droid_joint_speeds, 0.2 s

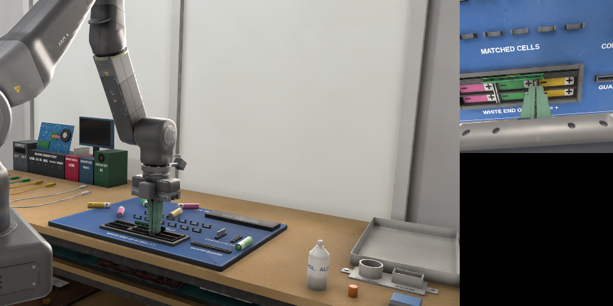R joints -25 53 100 0 26 1, 478 126 37, 0 0 -100, 40 -91 0, 1. Torso joints 528. Base. Camera -28 -804 368, 61 78 -14, 79 -61 5

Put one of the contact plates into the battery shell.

[-0.01, -0.01, 0.00, 0.00, 0.01, 0.01, 1.00, 0.001, 0.000, 0.000, 0.00]
